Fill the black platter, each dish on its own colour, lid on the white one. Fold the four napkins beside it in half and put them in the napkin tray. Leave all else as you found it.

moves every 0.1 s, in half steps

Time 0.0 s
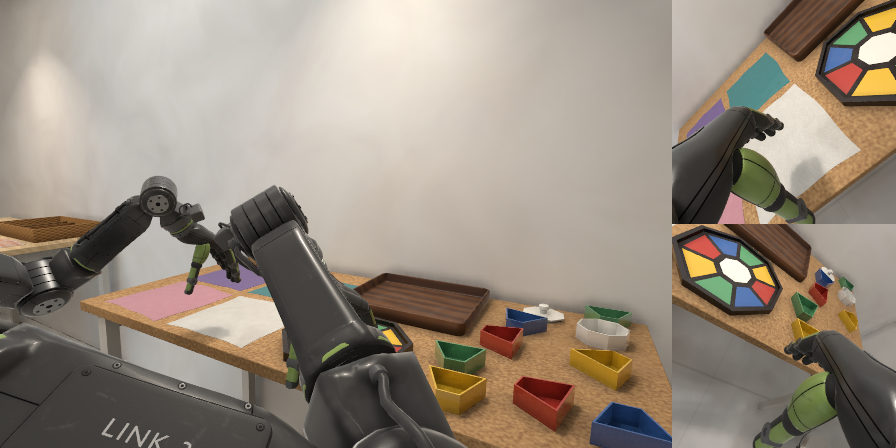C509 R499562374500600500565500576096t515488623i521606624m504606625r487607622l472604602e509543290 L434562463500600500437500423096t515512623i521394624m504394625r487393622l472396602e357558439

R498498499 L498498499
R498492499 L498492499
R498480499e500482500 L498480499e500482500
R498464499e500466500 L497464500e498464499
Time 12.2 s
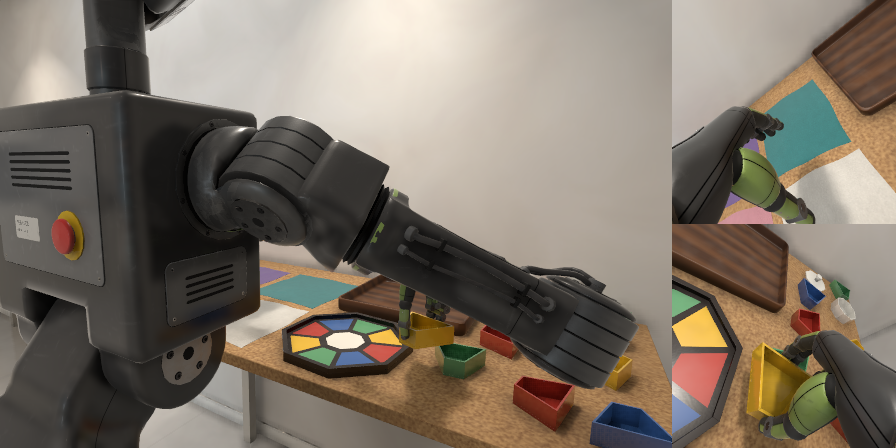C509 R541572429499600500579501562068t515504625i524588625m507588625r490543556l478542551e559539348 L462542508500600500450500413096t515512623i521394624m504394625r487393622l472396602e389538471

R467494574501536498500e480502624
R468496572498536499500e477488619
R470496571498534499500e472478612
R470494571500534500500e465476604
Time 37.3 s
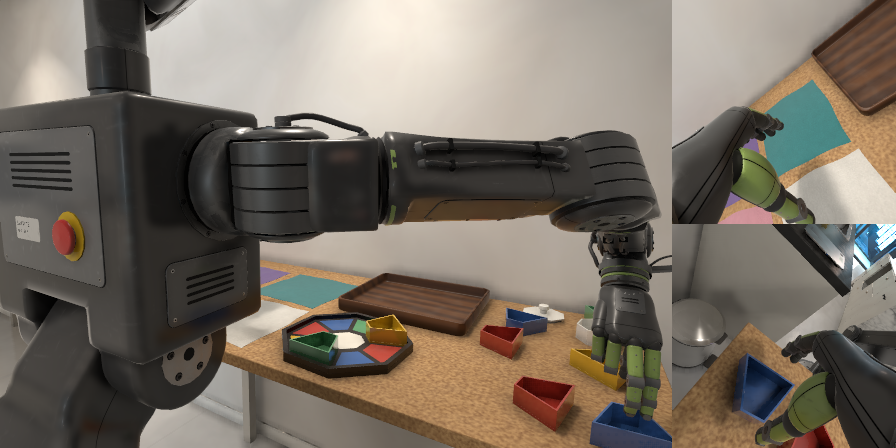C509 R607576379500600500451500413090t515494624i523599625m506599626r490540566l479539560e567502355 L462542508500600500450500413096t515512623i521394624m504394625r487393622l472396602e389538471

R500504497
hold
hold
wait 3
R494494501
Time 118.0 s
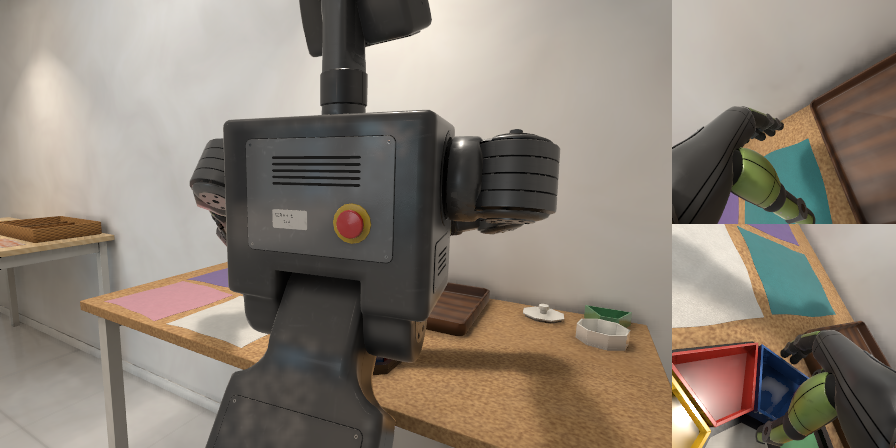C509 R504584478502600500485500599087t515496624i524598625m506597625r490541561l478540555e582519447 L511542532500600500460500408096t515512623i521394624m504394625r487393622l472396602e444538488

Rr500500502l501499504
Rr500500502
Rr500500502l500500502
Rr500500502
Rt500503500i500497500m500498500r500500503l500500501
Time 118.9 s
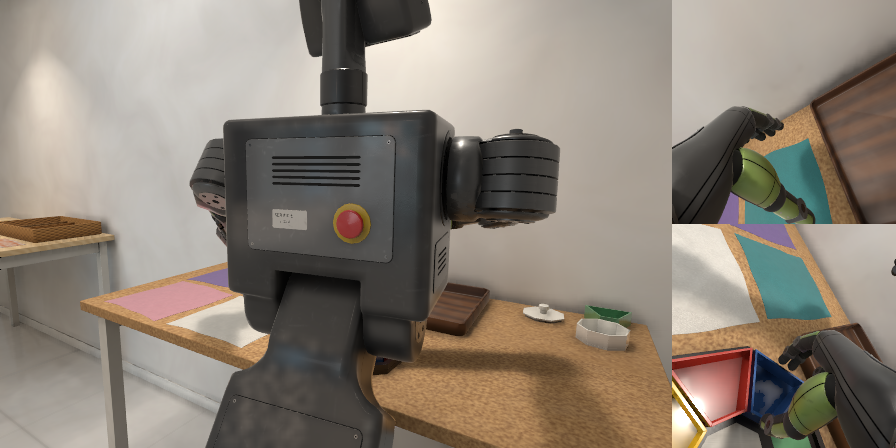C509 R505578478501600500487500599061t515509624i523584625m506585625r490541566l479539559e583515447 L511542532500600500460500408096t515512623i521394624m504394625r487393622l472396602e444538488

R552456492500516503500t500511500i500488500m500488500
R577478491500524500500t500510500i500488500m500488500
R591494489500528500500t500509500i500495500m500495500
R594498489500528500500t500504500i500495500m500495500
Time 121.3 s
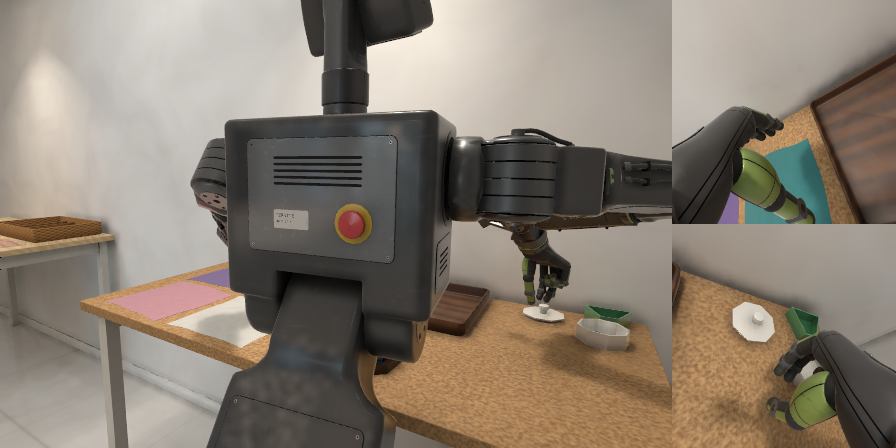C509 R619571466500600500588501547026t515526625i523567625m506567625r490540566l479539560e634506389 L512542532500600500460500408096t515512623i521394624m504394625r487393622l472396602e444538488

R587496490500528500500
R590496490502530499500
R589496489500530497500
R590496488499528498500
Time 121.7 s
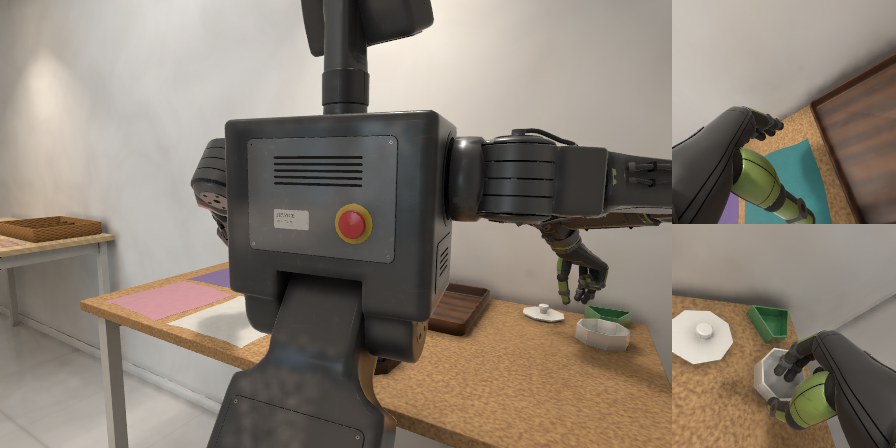C509 R638571464500600500596500527026t515526625i523567625m506567625r490540566l479539560e634506385 L512542532500600500460500408096t515512623i521394624m504394625r487393622l472396602e444538488

R590496490500528500500
R588496492502528499500
R578504493502524499500
R564514492500520500500
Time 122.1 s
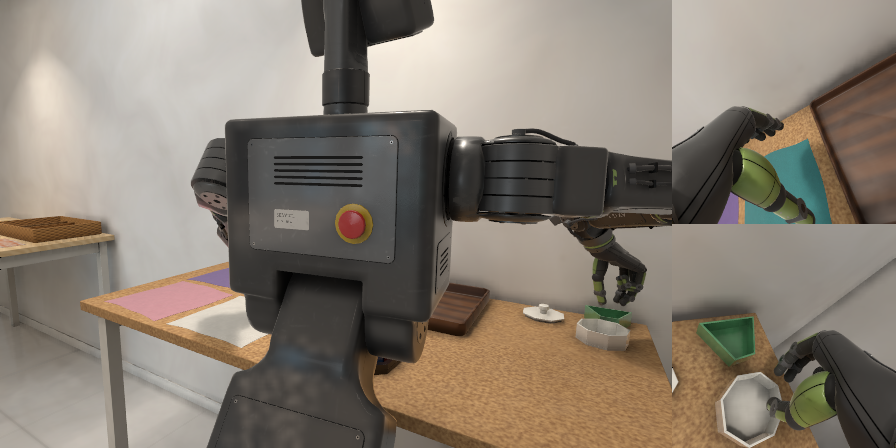C509 R658571462500600500600500507026t515526625i523567625m506567625r490540566l479539560e634506385 L512542532500600500460500408096t515512623i521394624m504394625r487393622l472396602e444538488

R537524494500514500500
R514530498
R500522500
R496508498
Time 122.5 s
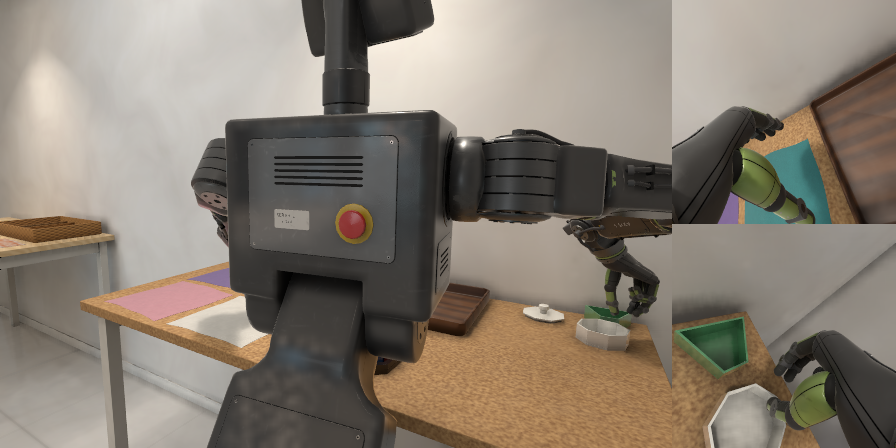C509 R663577461499600500600501501026t515526625i523567625m506567625r490540566l479539560e634509387 L512542532500600500460500408096t515512623i521394624m504394625r487393622l472396602e444538488

hold
hold
hold
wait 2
R496496501
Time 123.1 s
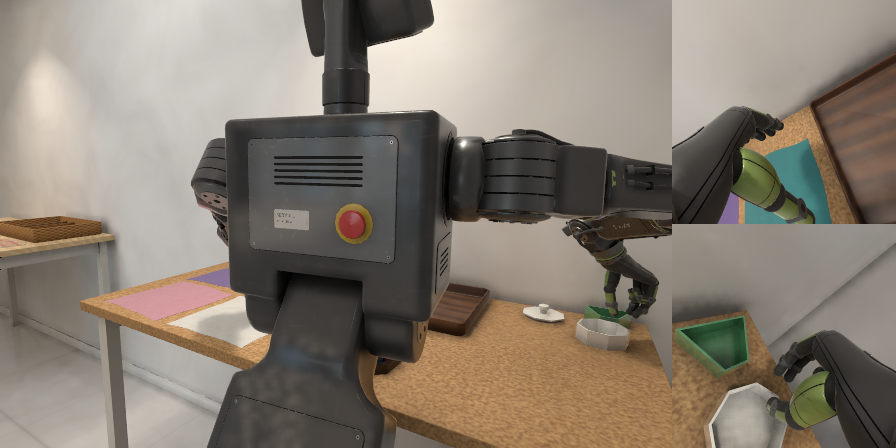C509 R663577461499600500600501501026t515526625i523567625m506567625r490540566l479539560e634509387 L512542532500600500460500408096t515512623i521394624m504394625r487393622l472396602e444538488

hold
hold
hold
R497506500
R499516498e498500507
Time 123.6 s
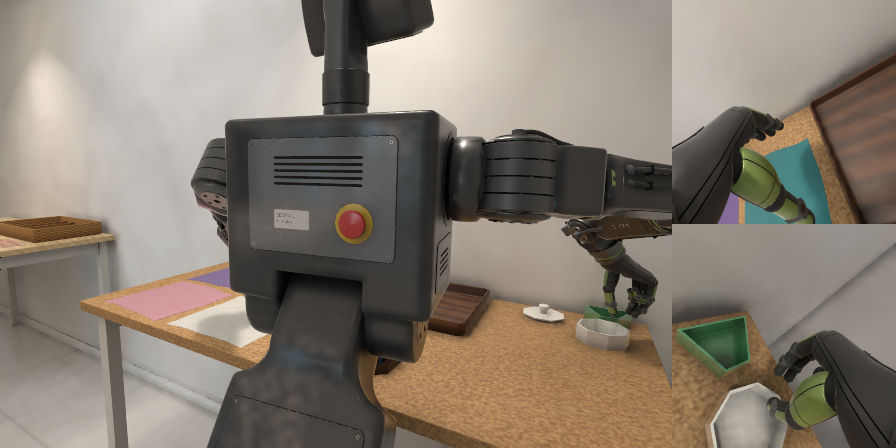C509 R662578462499600500600501501026t515526625i523567625m506567625r490540566l479539560e634509387 L512542532500600500460500408096t515512623i521394624m504394625r487393622l472396602e444538488

R500526497
R502532499
R500538497499502498500
R502534499
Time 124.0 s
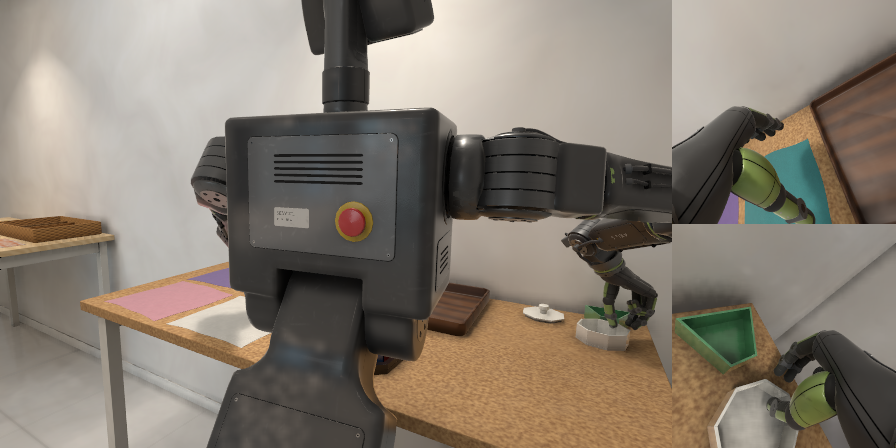C509 R663584461500600500600500501026t515526625i523567625m506567625r490540566l479539560e633511389 L512542532500600500460500408096t515512623i521394624m504394625r487393622l472396602e444538488

R500526500
R499516498
R499506498
hold
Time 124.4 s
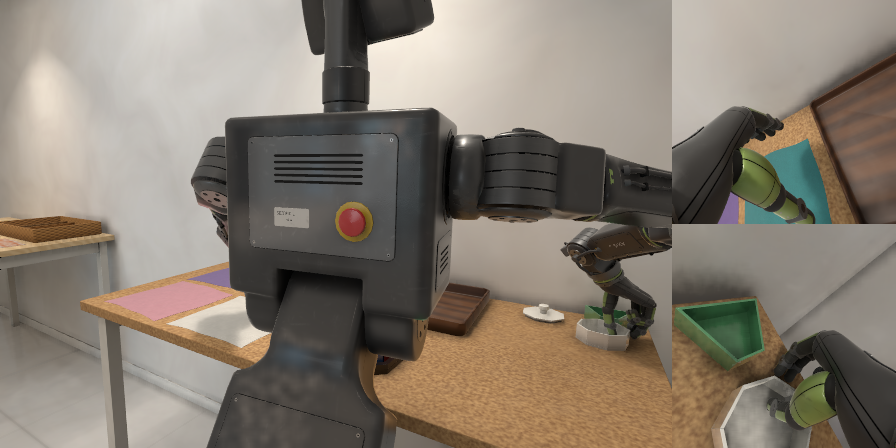C509 R663589461500600500600500500026t515526625i523567625m506567625r490540566l479539560e633513390 L512542532500600500460500408096t515512623i521394624m504394625r487393622l472396602e444538488

hold
hold
Rt500506500i500496501m500496501
hold
Rt500506500i500495500m500495500
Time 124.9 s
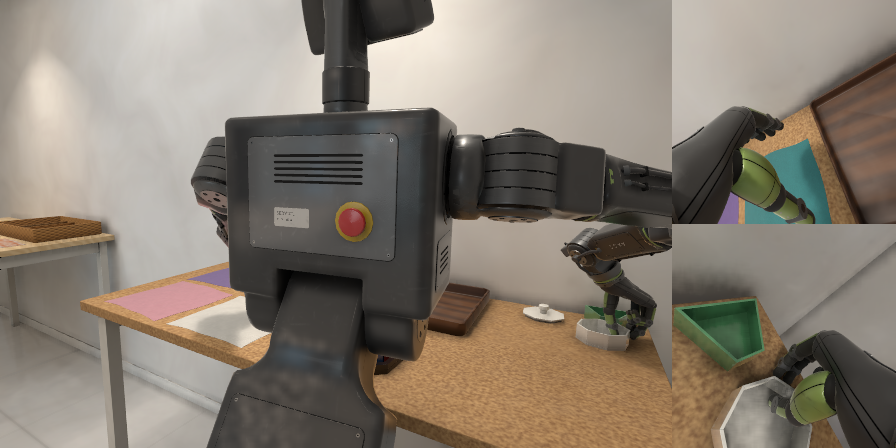C509 R664589461500600500600500500017t515531625i523564626m506564626r490540566l479539560e633513390 L512542532500600500460500408096t515512623i521394624m504394625r487393622l472396602e444538488

Rt500505500i500493500m500494500
Rt500505500i500493500m500494500
Rt500505500i500494500m500494500
Rt500505500i500493500m500494500
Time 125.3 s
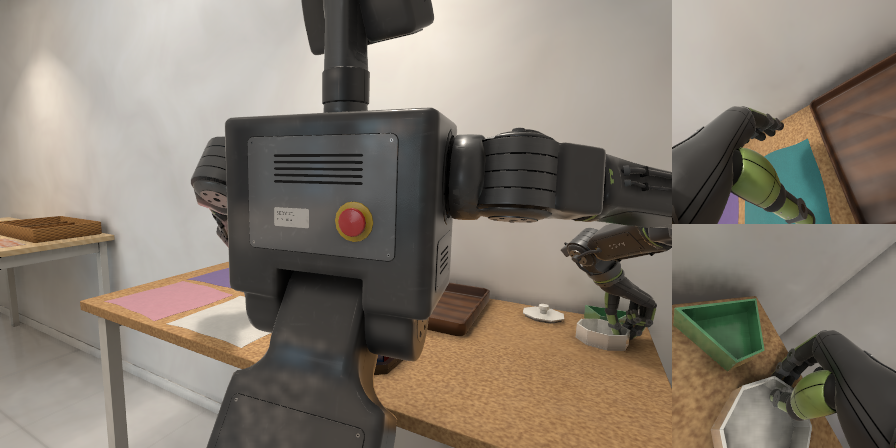C509 R664589461500600500600500500004t515537625i524556626m506557626r490540566l479539560e633513390 L512542532500600500460500408096t515512623i521394624m504394625r487393622l472396602e444538488

Rt500505500i500494500m500494500
Rt500505500i500495499m500495500
Rt501510496i499493497m500496497r500500499l500500499
Rt502521490i497489495m499492494r500500497l500500497
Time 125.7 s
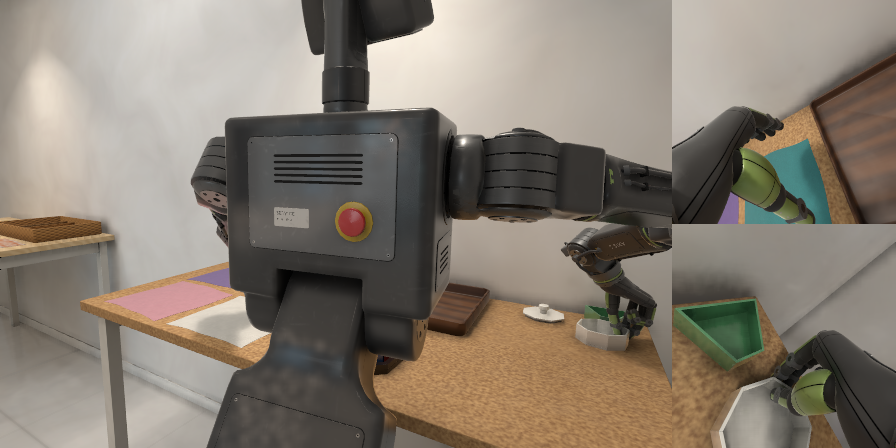C509 R664589461500600500600500500000t515539625i524552626m506553626r490540566l478539559e633513390 L512542532500600500460500408096t515512623i521394624m504394625r487393622l472396602e444538488

Rt503529485i496486493m499488492l501500497
Rr500500497
R497492500t503527487i496486494r500500497l501501498
R496486498l501500498
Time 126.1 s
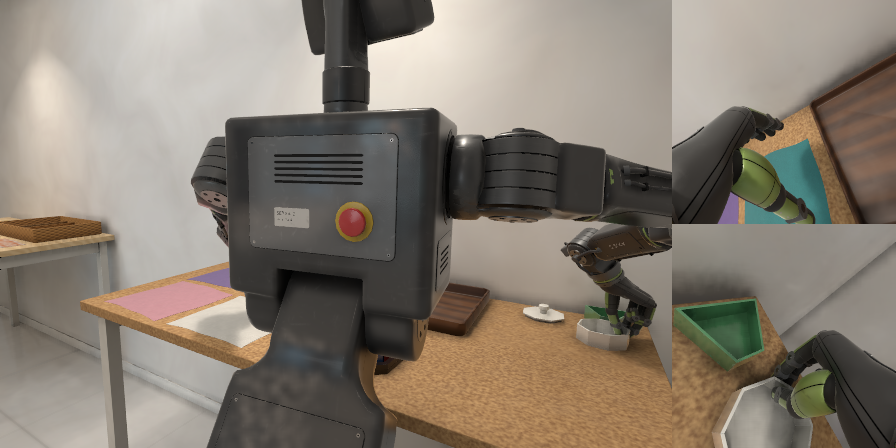C509 R663589461500600499600500500000t515540624i524552626m508553625r490540562l479540556e633513390 L512542532500600500460500408096t515512623i521394624m504394625r487393622l472396602e444538488

R497476500r500500497l500500498
R499468498l500500498
R497462500t504527487r500501497l500500498
R497460500
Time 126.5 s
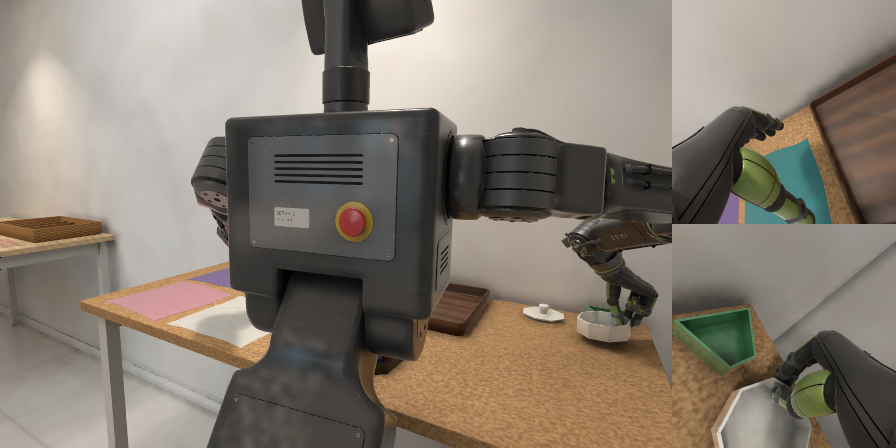C509 R664584461500600500600500500000t515540624i523552626m508553625r490540559l479540554e633511389 L512542532500600500460500408096t515512623i521394624m504394625r487393622l472396602e444538488

R497466500r500501498l500501498
R499476498
R497484497
Rr499501499l500501499
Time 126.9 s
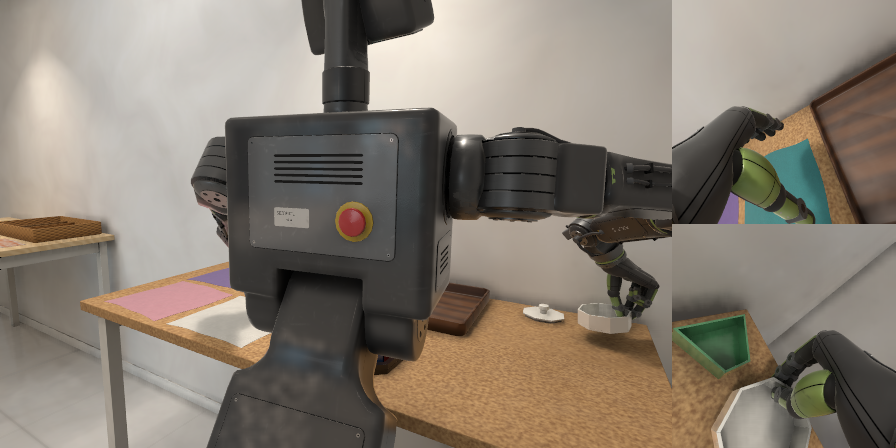C509 R663579461500600500600500500000t515540624i523552626m508553625r490541557l479541552e634509388 L512542532500600500460500408096t515512623i521394624m504394625r487393622l472396602e444538488

hold
hold
R489490499r500501499
R479480497
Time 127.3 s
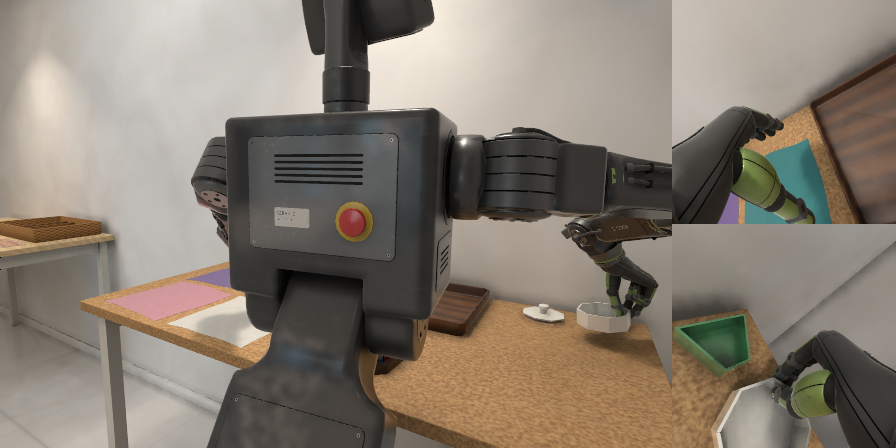C509 R662578461500600500600500500000t516540624i523552626m508552625r490542556l478542551e634509388 L512542532500600500460500408096t515512623i521394624m504394625r487393622l472396602e444538488

R469472495
R462468496
R455470497500498500500
R449472497500496500500
